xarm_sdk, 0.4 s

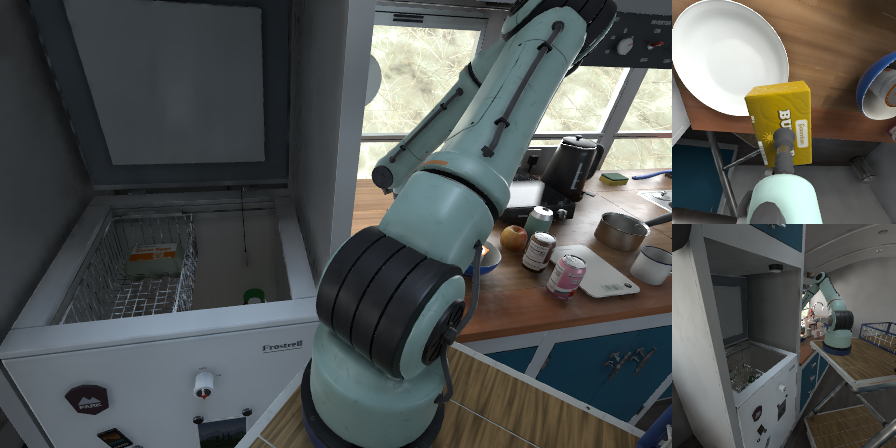R 392 -532 913, -19 -1 -98, -32 -94 7, 0. Camera 172 217 1423, 42 -73 -53, -84 -53 7
arm.set_servo_cartesian([392.0, -531.5, 913.2, 175.8, 10.4, -19.7])
arm.set_gripper_position(0)

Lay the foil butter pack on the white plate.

arm.set_servo_cartesian([432.6, -517.6, 864.4, 180.9, 4.3, -3.4])
